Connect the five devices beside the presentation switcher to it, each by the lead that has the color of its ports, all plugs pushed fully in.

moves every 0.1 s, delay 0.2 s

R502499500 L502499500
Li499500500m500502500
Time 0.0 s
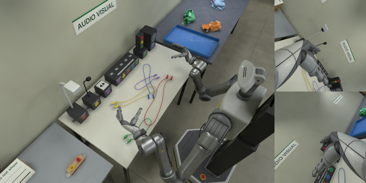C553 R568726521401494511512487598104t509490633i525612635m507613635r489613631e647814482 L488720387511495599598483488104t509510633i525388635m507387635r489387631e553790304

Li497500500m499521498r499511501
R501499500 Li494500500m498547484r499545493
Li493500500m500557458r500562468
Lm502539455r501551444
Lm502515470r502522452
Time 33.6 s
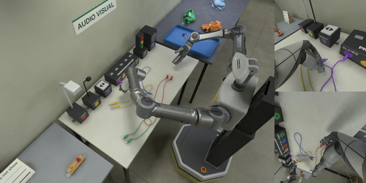C553 R579764544422508439507600505104t509490633i525612635m506613635r489613631e702717560 L473786475492593536585487551000t518459622i519439623m507451567r489454560e510715386

L476501477501477512500t503471484e501503513
L474505482502479511500t503471484e501508517
L473513492501484508500t503471484
L473520502501491504500t503471484
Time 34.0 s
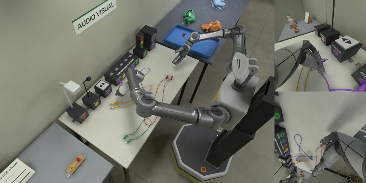C553 R579764544422508439507600505104t509490633i525612635m506613635r489613631e702717560 L462785465467589531565497576000t518459622i519439623m507451567r489454560e511714388

L476520510t503471484
L480513511500500501500t503471484
L487505508t503471484
Lt503471484
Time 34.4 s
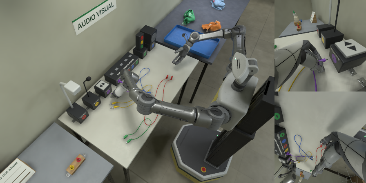C553 R579764544422508439507600505104t509490633i525612635m506613635r489613631e702717560 L451793467459587528555499583000t518459622i519439623m507451567r489454560e512721396

L499499500t503473485i506525484
Lt502478489i504520489m500500499r500499499
Lt501483492i503515492m500500498
L500499500t500487494i502512494m500500499
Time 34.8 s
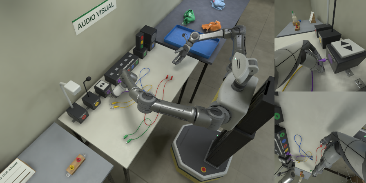C553 R579764544422508439507600505104t509490633i525612635m506613635r489613631e703717560 L448794468459587528556500583000t518459622i519439623m507451567r489454560e512723399

L498499502499501498500t500487494
L496498503t501486494m500500501r500500501
L496498503t501486494
L497499502500500499500t501486494m500500501
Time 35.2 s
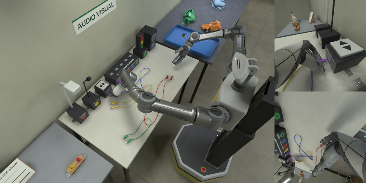C553 R579764544422508439507600505104t509490633i525612635m506613635r489613631e703717560 L448794469460588527556500583000t518459622i519439623m507451566r489453559e513723400

L497499501t501486494
L498499501500500500500t500486494
Lt501485493i503514493
Lt501482492i503517492r500501500
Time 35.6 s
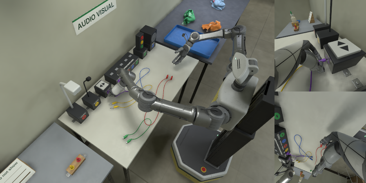C553 R579764544422508439507600505104t509490633i525612635m506613635r489613631e703717560 L446793470461588527556500583000t518459622i519439623m507451567r489453560e513723402

Lt502479490i504519489
Lt502476488i503522486
Lt502474486i503525484
L498500500t503471484i506527482
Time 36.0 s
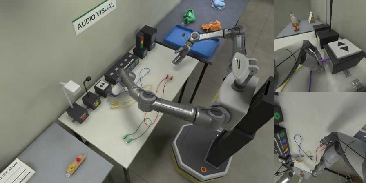C553 R579764544422508438507600505104t509490633i525612635m506613635r489613631e702717560 L446793470461588527556500583000t518459622i520439623m507451567r489454560e513723403

L497500501t503471484
L496500502t503471484
L495500503t503471483
L494500504t503471484
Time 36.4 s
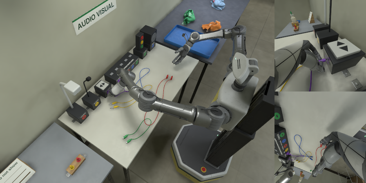C553 R580764544422508439507600505104t509490633i525612635m506613635r489613631e702717560 L446794471461588527556500583000t518459622i519439623m507451567r489454560e514724403

L493500504t503471484
L492500504t503471485
L493500504t503471485
L494500504t503471485i506526482
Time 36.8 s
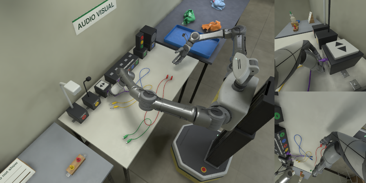C553 R580764544422508439507600505104t509490633i525612635m506613635r489613631e702717560 L444794471461588527556500583000t518459622i519439623m507451567r489454560e514724405

Lt503471485
Lt503471485
Lt503471485
Lt503471485
L498500501t503471485
L502499499t503471485
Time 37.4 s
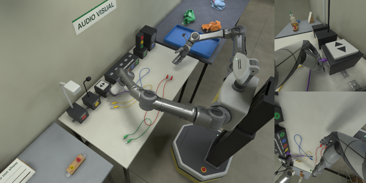C553 R580763544422508438507600505104t509490633i525612635m506613635r489613631e702718560 L444794472461588527556500583000t518459622i519439623m507451567r489454560e514725406

L503499498t503471485
Lt503471485
Lt503471484
Lt503471484
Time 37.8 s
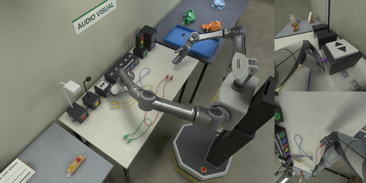C553 R579764544422508439507600505104t509490633i525612635m506613635r489613631e702718560 L444793471461588527556500583000t518459622i519439623m507451567r489454560e514724404

Lt503475487i505524485
L500499501t501489496i502511495
L498499502t500501500i500501500
L497500502i500499500
L497500501t500501500
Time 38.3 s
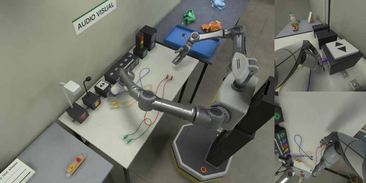C553 R579764544422508439507600505104t509490633i525612635m506613635r489613631e703717560 L445793471461588527556500583000t518459622i519439623m507451567r489454560e514724404

L501493498t500501500i500500499
L506481495t500502500i500499500
L516471488t499506500i499495500m500501503r500501502
L527467481t499508500i499493500m500501506r500501506
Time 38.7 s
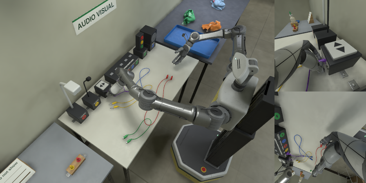C553 R579764544422508439507600505104t509490633i525612635m506613635r489613631e702717560 L444793472461588527556500583001t518461622i519436623m507451567r489454560e514724405

L535468474502501495500t499506500i499495500m500501506r500501507
L538471471505502489500m499500507r500501506
L532478473507504483500m499500506r500501505
L524486479509505478500m500501505r500501504
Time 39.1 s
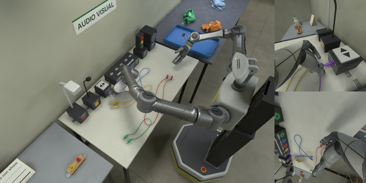C553 R580764544422508438507600505104t509490633i525612635m506613635r489613631e703717560 L454781466462588528557498582011t517468622i518430623m507452573r489455565e512714393

L519492482511505476500
L518494483512505475500m500500502
L518494483513505476500
L519494482514505477500
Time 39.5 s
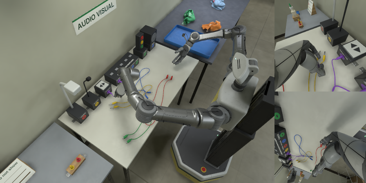C553 R579764544422508439507600505104t509490633i525612635m506613635r489613631e702717560 L466774457488591540558473577011t517469622i518430623m507453579r489456571e510710375

L520494481516504478500
L521495480518502479500
L523495480520501480500
L524495480521500482500
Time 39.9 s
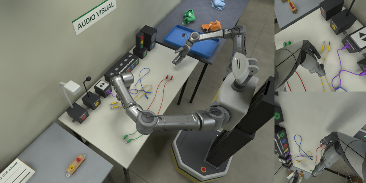C553 R579764544422508438507600505104t509490633i525612635m506613635r489613631e702717560 L475772451519581556549443566011t517469622i518430623m507453580r489456571e511714360

L526494479522498483500
L528495478522496484500
L529495477522494486500
L529495478522492487500
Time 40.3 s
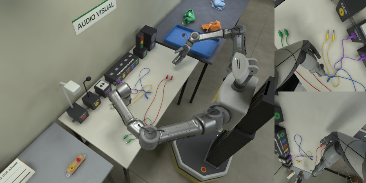C553 R579764544422508439507600505104t509490633i525612635m506613635r489613631e702717560 L485769444536556575530417547012t517469622i518429623m507453580r489456571e515721341

L527494480521492489500
L525495482518492491500
L520496486514494493500
L514497490511495495500
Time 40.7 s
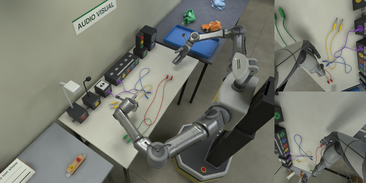C553 R579764544422508438507600505104t509490633i525612635m506613635r489613631e702717560 L496765436535525590511403523012t517469622i518429623m507453580r489456571e524725321

L508498494507497497500
hold
hold
hold
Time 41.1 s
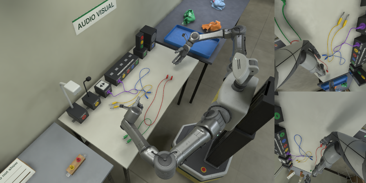C553 R579764544422508439507600505104t509490633i525612635m506613635r489613631e702718560 L502764432529509595502400508012t517469622i518429623m507453580r489456571e531725311

hold
hold
L501500500
hold
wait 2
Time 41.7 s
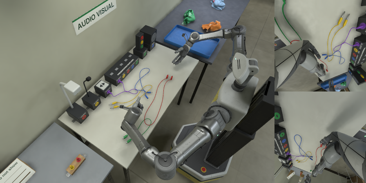C553 R579764544422508439507600505104t509490633i525612635m506613635r489613631e702718560 L502764432529508595502400508012t517469622i518429623m507453580r489456571e532725311

B502502500
B510508500
L500500499 B522517500
B534526500
B542533500
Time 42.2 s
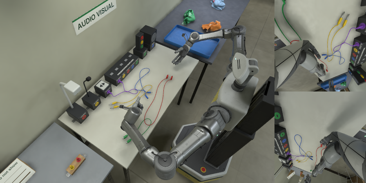C553 R578763544422508439507600505104t509490633i525612635m506613635r489613631e700718560 L501763432529508595502400508012t517469622i518429623m507453580r489456571e530725311

B546536500
B545535499
B539531499
B529523500
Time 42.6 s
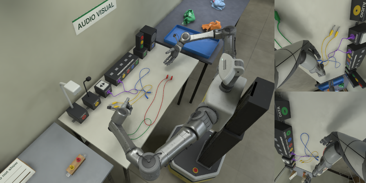C553 R557764543422508438507600505104t509490633i525612635m506613635r489613631e680718559 L480764431529508595501400508012t517469622i518429623m507453580r489456571e510725310

B517513501
hold
hold
hold
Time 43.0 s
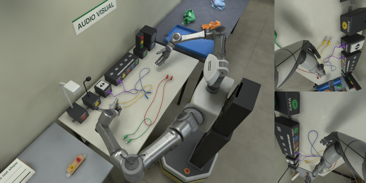C553 R541764541422509439507600505104t509490633i525612635m506613635r489613631e665717558 L464764430529508595501400508012t517469622i518429623m507453580r489456571e494725308

hold
hold
hold
hold
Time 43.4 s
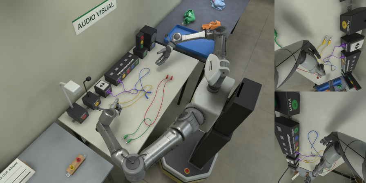C553 R542764542422508439507600505104t509490633i525612635m506613635r489613631e665717558 L465764430529508595502400508012t517469622i518429623m507453580r489456571e494725309

hold
Rm500499500
Ri497500500m499484499r500491501
Ri494500500m498457486r499460495
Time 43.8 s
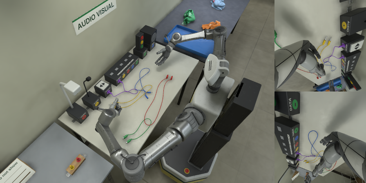C553 R542764542422508439507600505104t509490633i525612635m506613635r489613631e665718558 L464764430529508595502400508012t517469622i518429623m507453580r489456571e494725309

Ri493500500m500443462r500435467
Ri495500500m502457450r500447446
Rm502481464r502476454
Rr501496477
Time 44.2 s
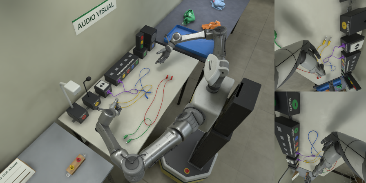C553 R541764542422508439507600505083t509490633i519612635m505566618r487566622e664718558 L464764430529508595502400508012t517469622i518429623m507453580r489456571e494725309

Rm500499495r501499493
Rm500500498r500501495
R500500499t501504501i500494501
R500501496497502497500t501507501i499491501
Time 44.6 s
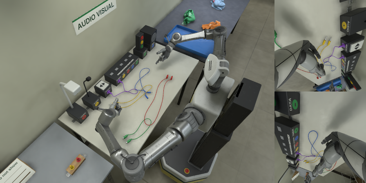C553 R541764542422508439507600505073t509490633i517612634m507547581r489542575e665718558 L464764430529508595502400508012t517469622i518429623m507453580r489456571e494725309

R499501493494504494500t501509501i499489501
R498502489491506491500t502510500i500490500
R496504486488507489500t501509500i500490498
R495505483486509486500t502509498i500490494
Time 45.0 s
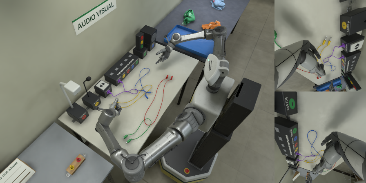C553 R541764541420509440511599500061t510497634i516602636m507547580r489544572e664718558 L464764430529508595502400508012t517469622i518429623m507453580r489456571e494725309

R495505482484510484500t502509494i500490491
R495505481484510483500t502509491i500491491
R494505481484510483500t503509490i501491494
R494505482485510483500t502509494i501491498
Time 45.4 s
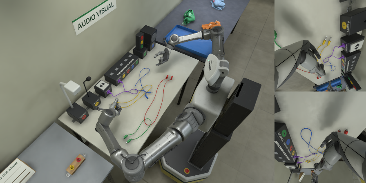C553 R539766535415513448527594479040t512510632i516587629m507547580r489544572e659718560 L464764430529508595502400508012t517469622i518429623m507453580r489456571e494725309

R494505481486510482500t502509497i501490499
R494505481487510481500t501507499i500495500
R494504481487510480500t501505500i501495500e474497503
R494504482488509480500t501504500i501495500
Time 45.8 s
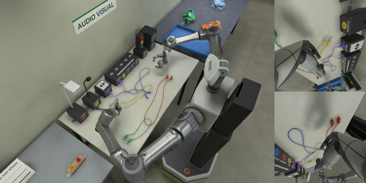C553 R536769528413524457544578455022t515522622i517575624m507547580r489544572e652720561 L464764430529508595502400508012t517469622i518429623m507453580r489456571e494725309

R493504482489509479500
R492504481490509479500t501504500i500498500
R492504481491509478500t501504500
R493504482492509478500t499500500i500499500
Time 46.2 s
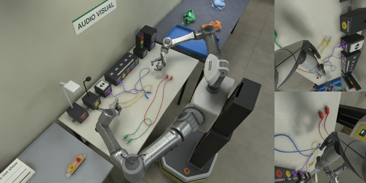C553 R533772520417541463555554436014t516528622i518569624m507547580r489544572e643719563 L464764430529508595502400508012t517469622i518429623m507453580r489456571e494725309

R493504482493510477500t500505499i501494498m500500499r500500499
R492503481494510478500t500501500i500499500m500501500r500499500
R491503481495509477500t500503499i500498499m500501500r501500500
R492504482496509477500t500500501i499503501m500500501
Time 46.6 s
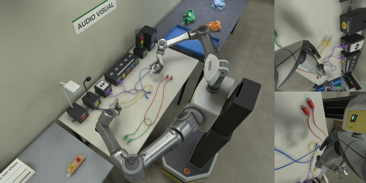C553 R530775513428561467558527423010t516531622i519567623m507547580r489544571e631718563 L464764430529508595502400508012t517469622i518429623m507453580r489456571e494725309

R491504482497509477500
R491504482498509477500r499500500
R491503481499509477500e460493489
R491504481500510477500e460492487
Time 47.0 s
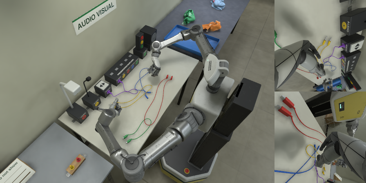C553 R526778506447580471552503415008t517533622i518568624m507547580r490544571e617716561 L464764430529508595502400508012t517469622i518429623m507453580r489456571e494725309

R491505481501510477500
R491505482502510477500
R491505482504509477500
R491506482505509477500
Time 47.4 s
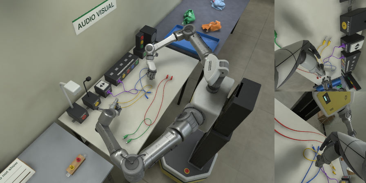C553 R523780498473593475538487409009t517533623i518568624m507547580r489543571e601713557 L464764430529508595502400508012t517469622i518429623m507453580r489456571e494725308

R490507481506510478500
R491507482507510478500
R491507482508510479500
R491507482508510479500
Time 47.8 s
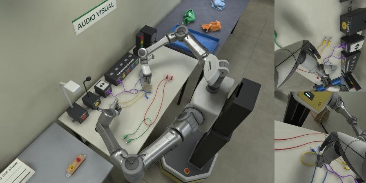C553 R520783491503598483520482404009t517533623i518568624m507547580r489543571e586711550 L464764430529508595502400508012t517469622i518429623m507453580r489456571e494725308

R491507482509510480500
R492507483509509481500
R493506485508507484500
R495505489506506488500
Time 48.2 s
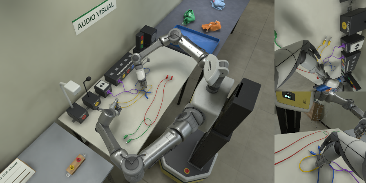C553 R516786484531595491502490401009t517533623i518568624m507547580r489543571e572710539 L464764430529508595502400508012t517469622i518429623m507453580r489456571e494725308

R498504493504504491500
R500501496502502495500
R501500499501501499500
R501499500
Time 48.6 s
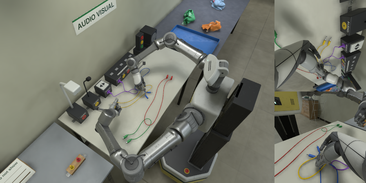C553 R514788480549587495492499400009t517533623i518568624m507547580r489543571e563711531 L464764430529508595502400508012t517469622i518429623m507453580r489456571e494725308

hold
R503500500t500499500i500501500
R510504500500499500500t500498500i500502500
R519509499500499499500
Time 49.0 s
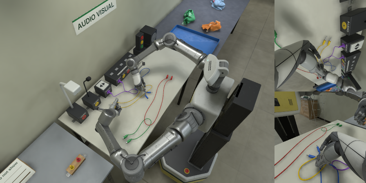C553 R514789479550587496491500400009t517533623i518568624m507547580r489543571e562711531 L464764430529508595502400508012t517469622i518429623m507453580r489456571e494725308

R528514498500498499500e507502508
R532518498500498499500e509503510
R526519498e505507507
R515518499
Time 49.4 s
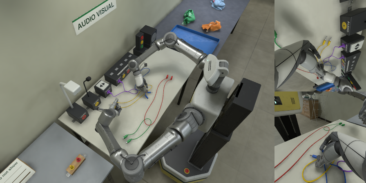C553 R521792479551586497493500400011t516531623i518570624m507547580r489543571e565711533 L464764430529508595502400508012t517469622i518429623m507453580r489456571e494725308

R506516500
R500513500
R494508500
R490503500
